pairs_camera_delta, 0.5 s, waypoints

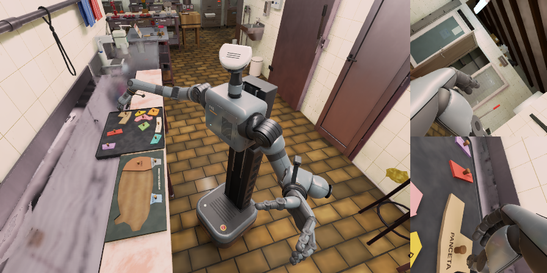R -626 -215 1476, -38 55 75, -54 52 -66, 25, tips 17 26 123, 25 68 125, 6 67 124, -13 40 67. L 164 203 430, -88 17 -44, -46 -49 74, 96, tips 17 13 122, 29 -106 123, 6 -107 125, -18 -107 121. Base. Camera 874, -1 -75 -66

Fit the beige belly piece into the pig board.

R: position x=+0 y=+18 z=+16 grip=-4 thumb thumb_x=+0 thumb_y=+2 thumb_z=+0 index index_x=+0 index_y=-2 index_z=+0 middle middle_x=+0 middle_y=-1 middle_z=+0 ring ring_x=+0 ring_y=+0 ring_z=+1 | L: position x=+0 y=+0 z=+0 | base forward=+0 left=+0 turn_left=+0.0
